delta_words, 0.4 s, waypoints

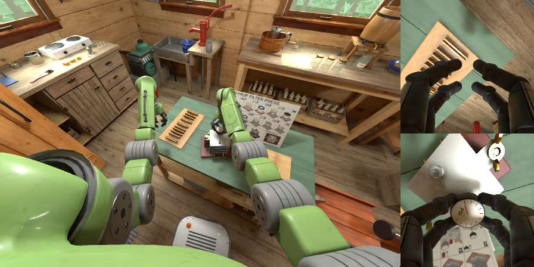R 122 666 521, 0 100 0, -74 0 67, 26, tips 19 -20 146, 18 22 146, -18 23 146, -18 -21 146. L -241 614 530, 0 100 0, -97 0 -23, 14, tips 18 15 146, 18 -15 146, -18 -15 147, -18 15 147. Base. Camera 834, 0 80 59, 100 0 0

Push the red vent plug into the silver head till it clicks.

R up 1 cw 17 close 15t499518493i500472488m500472488r500527488 L right 0t500499500i500499501m500500500r500500499 B500500500
